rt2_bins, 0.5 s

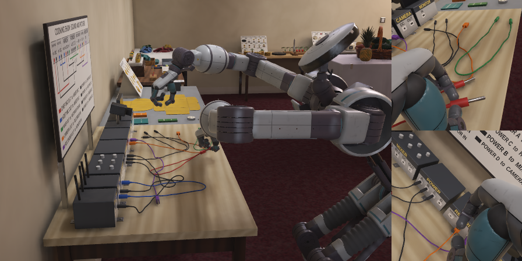R 780 -384 228, 0 -1 -100, 93 37 0, 4, tips 24 41 133, 26 76 135, 9 55 93. L 567 -273 40, -26 -23 -94, -65 76 -1, 1, tips 24 -41 133, 27 -69 135, 9 -54 81. Base. Camera 791 1507 702, -8 -95 -30, -100 9 0

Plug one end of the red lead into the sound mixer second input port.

0 128 128 128 128 128 128 246 128 128 128 128 128 128 128 128 128 130 129 131 127 127 132 255 128 128 128 128 128 128 128 128 127 128 128 128
